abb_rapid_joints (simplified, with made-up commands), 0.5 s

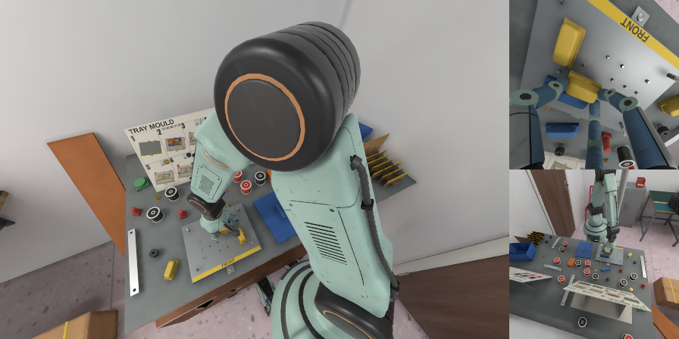R joints -32 20 130 -6 21 -51, 292 208 884, 0 4 -100, 2 100 4, 34, tips 0 -50 147, 11 7 149, -10 7 149. Torso joints 278. Base. Head -25 52. Camera 41 178 1521, 56 -26 -79, -42 -91 0
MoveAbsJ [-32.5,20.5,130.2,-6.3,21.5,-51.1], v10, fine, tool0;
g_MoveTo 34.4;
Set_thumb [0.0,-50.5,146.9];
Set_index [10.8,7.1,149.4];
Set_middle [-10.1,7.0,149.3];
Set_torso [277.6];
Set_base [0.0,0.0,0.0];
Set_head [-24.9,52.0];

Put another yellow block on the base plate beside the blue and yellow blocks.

MoveAbsJ [-32.4,21.5,130.2,-6.7,20.4,-50.7], v20, fine, tool0;
g_MoveTo 19.3;
Set_thumb [0.0,-39.2,145.8];
Set_index [7.2,-0.8,146.5];
Set_middle [-7.9,2.7,147.8];
Set_head [-25.0,51.9];
